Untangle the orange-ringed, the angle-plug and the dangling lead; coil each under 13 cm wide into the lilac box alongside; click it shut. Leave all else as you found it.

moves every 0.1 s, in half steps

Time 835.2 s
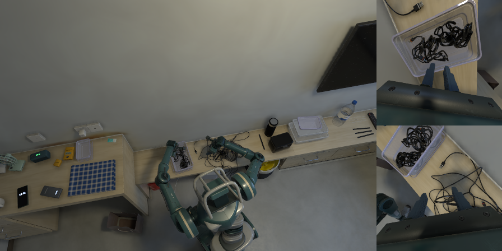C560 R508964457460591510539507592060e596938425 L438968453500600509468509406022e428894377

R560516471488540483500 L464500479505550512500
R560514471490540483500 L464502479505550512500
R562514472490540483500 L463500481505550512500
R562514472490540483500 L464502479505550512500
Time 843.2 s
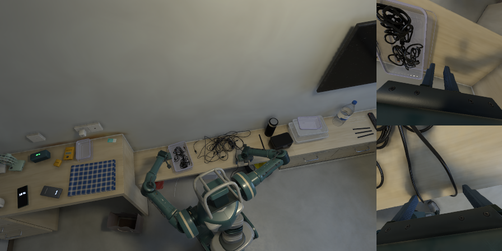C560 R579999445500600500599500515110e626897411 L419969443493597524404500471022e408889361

R500518500
hold
hold
R500500500500500500496
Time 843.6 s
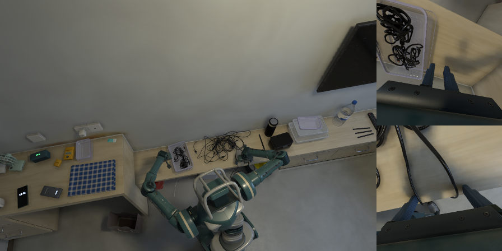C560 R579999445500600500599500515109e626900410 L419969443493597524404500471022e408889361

hold
R500500500500500500496
hold
R500500500500500500496
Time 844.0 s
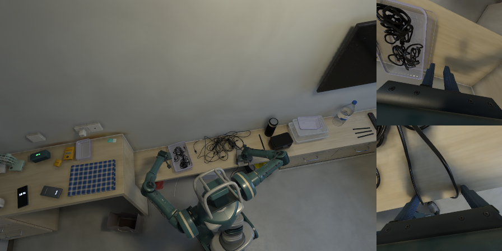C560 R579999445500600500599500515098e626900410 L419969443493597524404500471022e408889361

hold
R500500500500500500496
hold
R500500500500500500496
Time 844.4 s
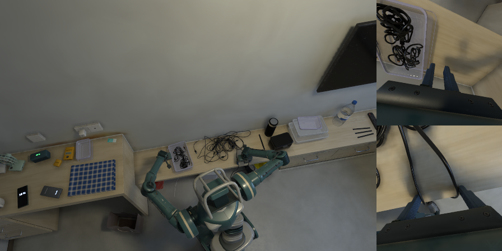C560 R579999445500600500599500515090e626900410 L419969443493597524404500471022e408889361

hold
R500500500500500500496
hold
R500500500500500500496
